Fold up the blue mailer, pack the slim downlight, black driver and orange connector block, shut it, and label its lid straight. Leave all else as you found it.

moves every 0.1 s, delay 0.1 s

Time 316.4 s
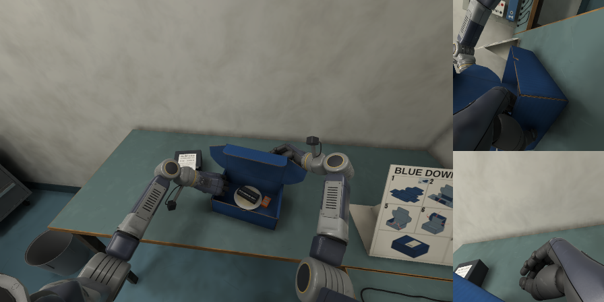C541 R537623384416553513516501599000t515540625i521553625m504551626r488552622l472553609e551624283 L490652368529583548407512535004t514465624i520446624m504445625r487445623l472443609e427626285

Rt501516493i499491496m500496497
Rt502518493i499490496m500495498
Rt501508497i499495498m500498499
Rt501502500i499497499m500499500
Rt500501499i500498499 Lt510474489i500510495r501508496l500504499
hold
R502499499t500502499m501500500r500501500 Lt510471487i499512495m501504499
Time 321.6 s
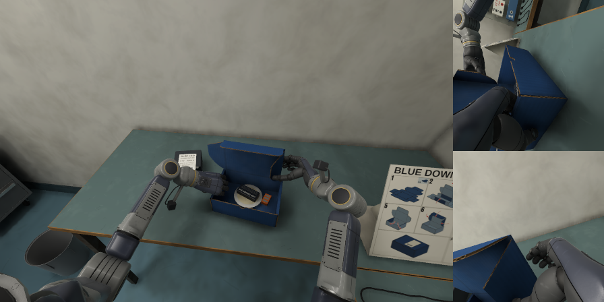C541 R543621370424552539542493591064t515509625i521586625m504588625r487587622l473588609e546635260 L490652368529582549407512535004t515464624i521445624m504445625r488446622l473446609e427626285

R492500504t502524496i500486499m500490500r500493500l500494500 Lm500503498
R493500503500499500500t502518496i500487498m500489499r500491500l500491500
R494500503t501513497i500488498m500489499r500490500l500490500
R494501503t501509498i500487498m500490499r500489500l500490500
R495501503t500509498i500488498m500492500r500492500l499492500
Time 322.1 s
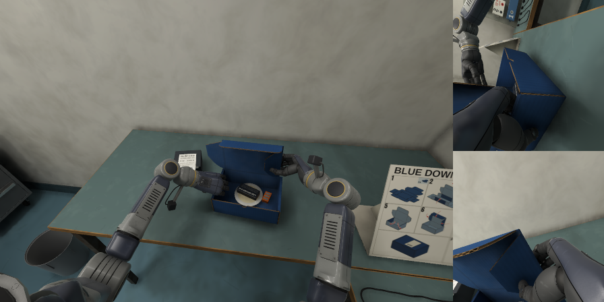C541 R539622372422552535538494592023t516533622i521570624m504573624r487575622l473576609e545633264 L490652368529582549407512534004t516464624i521445624m503445625r488446622l472446609e427626285

R496500502t501511497i500488498m500493500r500493500l499493500e495499503
R496500501t501513496i500490498m500494499r500495500l500494500
R496501501t501513496i499490498m500494499r500495500l500495500
R497501500t501513496i499490498m500494499r500495500l500495500
R498500498i499490497m500494499r500495500l500498500
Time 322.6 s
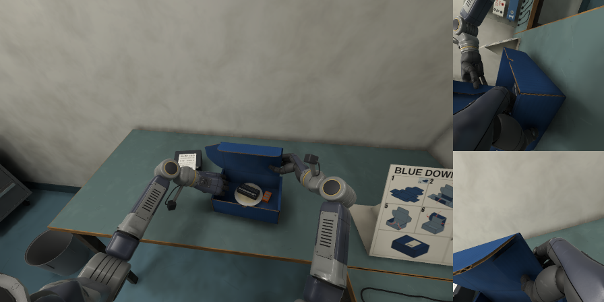C541 R537622373422552535538494592004t516542620i521560623m504563623r487565622l472566609e544633265 L490652368529582549407512534004t516464624i521445624m503445625r488447622l472447609e427626285

R498501498t501511496i500489497m500494499r501496499l501498500
Rt501512495i500489497m500494499r501495498l501497499
Rt501512496 Lt509475490m501503499
Rt501512495
Rt501514495m501494498r500497499l500499500
R498501499t501515494i500489497m501493498
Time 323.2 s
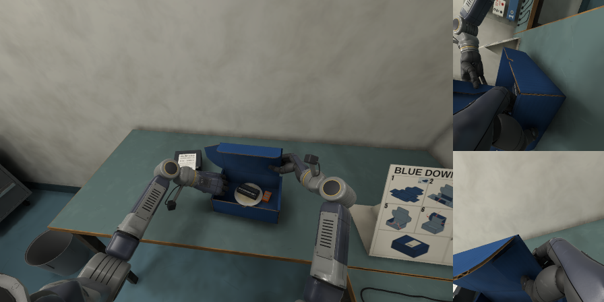C541 R537621373422552536538493592003t516542621i521558624m504561624r488563622l472565609e544633265 L490652368529582549407512534004t516464624i521445624m504445625r488447622l472447609e427626285

hold
Ri499488496m500492497r500496499l500498500
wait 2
R502504498500500501500t502520491i500486494m500491496r501495498l501497499 Lt509472487i499513495m500505498l501503499
R506507498500500503500t502521490i500485494 Lt507478491i499510496m500504498r500505498l501502499
R508509498500501505500 L500503499t502492498i500503499m500501500r500502499l500501500
R508509497501501505500m501491496l500499500 L500502499t500501500i500499500m500499500r500499500l500499500
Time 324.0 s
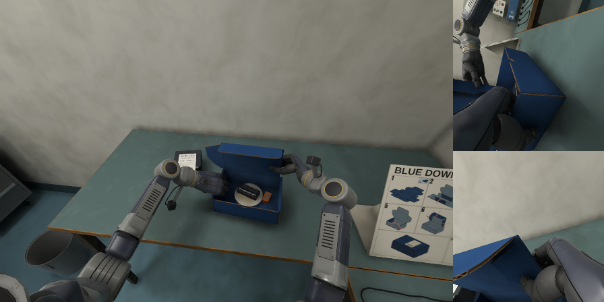C541 R539622372421550536538494592002t515541622i521558624m503560624r488562622l473564609e544633264 L490652368529582549407512535004t515464624i520445625m504445625r487446622l472446609e427626285

R506508497501500504500 Lt501502500i500498500m500498500r501498500l500499500
R505507497501500503500 Lt501503500i500497500m500497500r500498499l500498500
R503505498 L499501500t501503500i500495500m500495500r500497499l500498500
R501504499t500515494i499489496m500493497r500499499 L498497498t501507500i500492500m500491500r500490500l500488500
Ri499488496 L494485491t500505500r500491499l502491499
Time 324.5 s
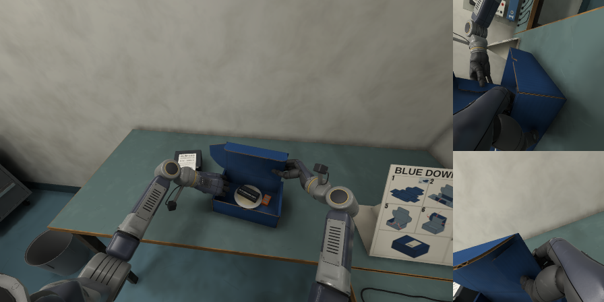C541 R541626371418544537538495592002t516541622i521558624m504559624r488560621l473563609e545634261 L490652368529583548407512534010t515468624i521442625m504442625r487443622l472442609e427626285

Rt500519492i499486495m501492496l500499500 L491473484i500495501r500492500l501490499
Rt500522490i500485494m501491496 L489468481r500497500l500496500
L489469482499499499500t500503500i500495500m500496500r500496500l499495500
Ri499484493m500490495l500499500 L491478490494493493500t500512500i500488500m500488500r500489500l500490500
L493488497488486487500t500520500i500480500m500482500r500486501l500482500
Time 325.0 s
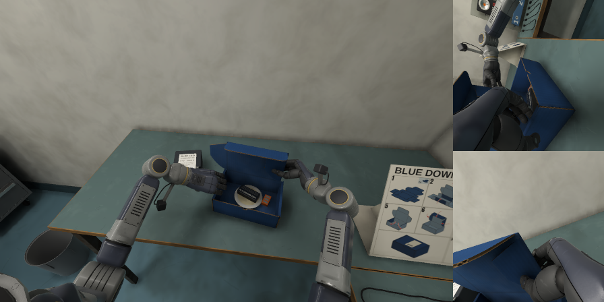C541 R542626372418543537539494592002t516541622i522558625m504559624r488561621l473562609e545634262 L486639360529583548407513533025t515473624i521433625m504433625r487432621l473430609e425628281

L493493500486483484500m500484500r500485500l501486501
L493493500487483484500r500489500
L492493500487483485500l500498500
L492493500486483484500
L493493500486483484500
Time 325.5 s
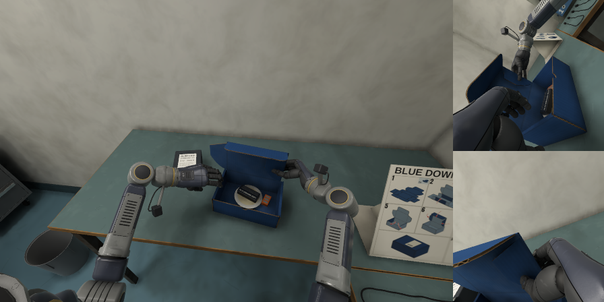C541 R542626372418543537538494592002t516541622i520558625m504559624r488561621l473562609e545634262 L482634359540583538410544498064t515493624i521413625m504414625r487413622l473412610e428632273

L493493500487483485500l500499500
L493493500487483485500
Rt499521491m501489495l501499500 L493493500487482484500
L493493499487482484500
L493493499487483484500
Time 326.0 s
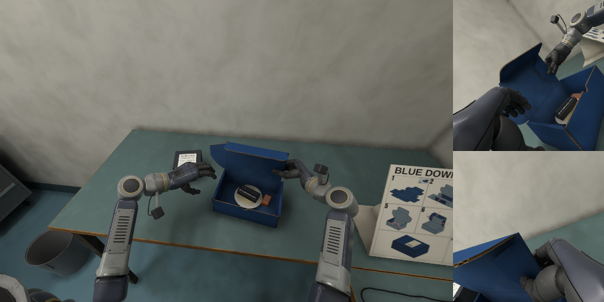C541 R542626372418543537538494592002t516541622i520558625m504559624r488561621l473562609e545634262 L478630359553578533435563457065t515493624i521413625m504414625r487412622l473412609e435635263

L492494499486483485500
L493494501486483485500
L492494508487483484500
L492495517487483484500
L491497525487483484500
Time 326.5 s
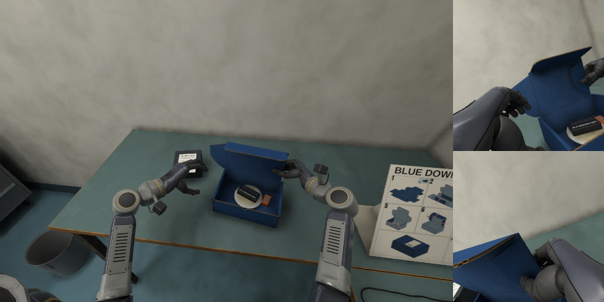C541 R542626372418543537538494592002t516541622i520558625m505559625r488561621l473562609e545634262 L474627361565568534474561425065t515493624i521413625m504414625r487412622l473412609e441637255

L490497530487483485500
L490497532486483485500
L490497533486482484500
Rm500488494l500499500 L490497533486482484500e490495520
Rr499500500 L491497532486482484500
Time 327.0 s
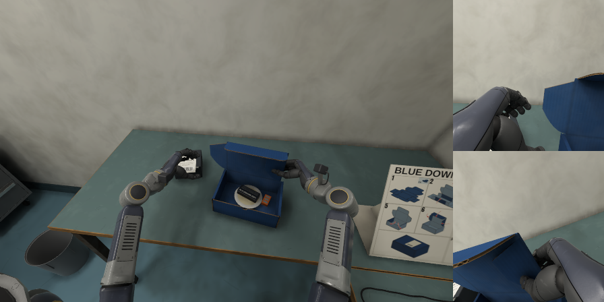C541 R542626372418543537538494592002t516541622i520558625m505559625r488561621l473562609e545634262 L468625378572557540517541410065t515493624i521413625m504414625r487412622l473412609e438636262

L491497532487482484500
L493497533488483485500
L503497535490487489500
Rt498520491l500498499 L513498534494492493500
L511498521
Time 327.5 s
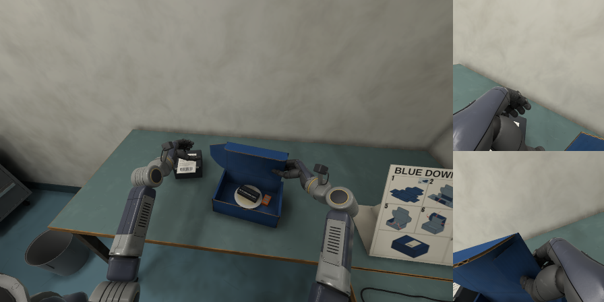C541 R542626372418543537539494592002t516541622i520558625m504559625r487561621l473562609e545634262 L465623397573547550551510415065t515493624i521413625m504414625r487412622l473412609e436632276

Ri501484494r501498500 L504499506
hold
hold
Ri498486494m500488493r500497499l500499500
R500504499
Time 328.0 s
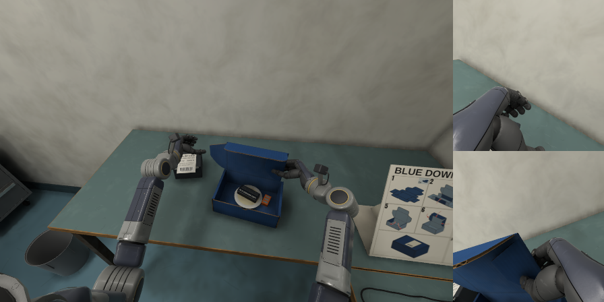C541 R542626372418543537539494592002t516541623i523557625m504558624r488560621l473561609e545634261 L468623403573546551554508416065t515493624i521413625m504414625r487412622l473412609e436630281

L501500500
hold
L501500499
hold
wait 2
Rt496518492i499487495l501499500 L517500497
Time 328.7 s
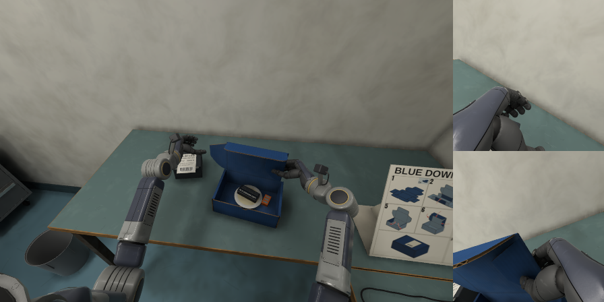C541 R542626372418543537538494592002t516541623i521557625m503558624r487560621l473561609e545634262 L468623403573546551554508416065t515493624i521413625m504414625r487412622l473412609e437630281

L531500493
Rt497517492i499488495 L522500487
Rm501489494 L506500481
Rt497517493 L503501477t502506500
Ri499489496r500499500 L506500475t502508500
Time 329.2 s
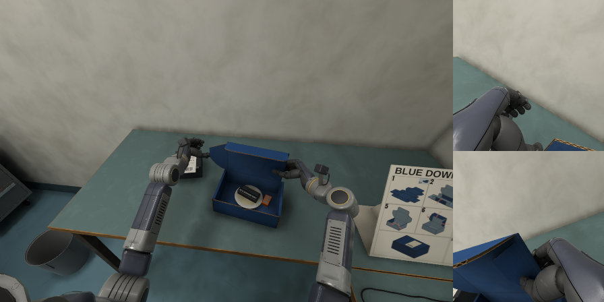C541 R542626372418543537539494592002t516540622i521557625m503558624r487559621l473561609e545634261 L475623396573546551554508416059t514487624i521413625m504414625r487412622l473412609e440632277

L511499475499502500500t502509500
L514498477500503500500t503509500
L509498486500502500500t503507500
L503499495500501500500t503505500
hold
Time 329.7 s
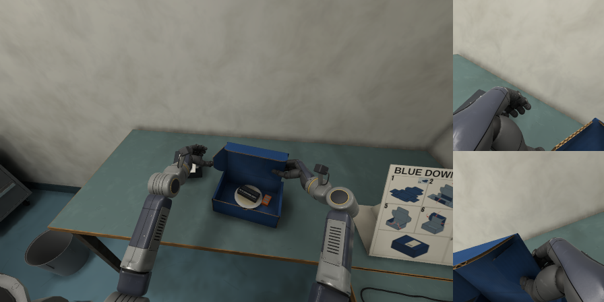C541 R542626372418543537539494592002t516540623i521557625m503558624r487560621l473561609e545634262 L479623387574546549552507415066t515494624i521413625m504414625r487412622l473412609e442635269

hold
L508499494500506501500
L516498490500512501500t502506500i500497500m500496500r500497500l499496499
L520498492500516501500
Rt497517493r500498499l499500500 L522499497501519502500t501508500i500496500m500495500r500496500l499496498
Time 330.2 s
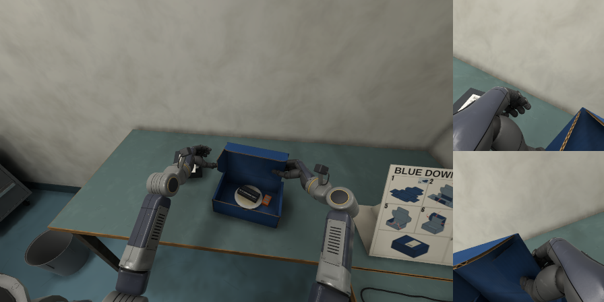C541 R542626372418543537539494592002t516540623i521557625m503558624r487560621l473561609e545634262 L484622384579547540541508409069t516496624i521412625m504412625r487411622l473410609e441635269

L523499500501521502500t501509499i500496500m500496500r500496500l500496499e486491524
L522499502500521502500t500506499i500499500m500499500r500499500l500499500
L521499502500520502500t500503500l501501501
L522499501501520502500t500497500i500504500m500504500r500504500l500505502
Rl500498500 L521500499501518502500t500494500i500504500m500505500r500505500l500504501
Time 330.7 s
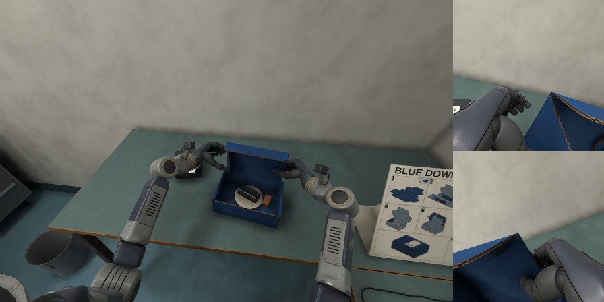C541 R542626372418543537539494592002t516540623i521557625m503558624r487560621l472561609e545634262 L496622384586550507503510401079t515503624i521409625m504408625r487408622l473407608e435630282

L518500498500515501500t500490500i500505500m500505500l500505501
L515500498500510501500t500494500i500505500m500505500r500505500l500503500
L512500498501506501500t500491500i500505500m500505500r500505500l499501499
L510500498t500500501i500505500m500505500r500505500l499498499
L509500498t501501500i500505500m500505500r500505500l499501498
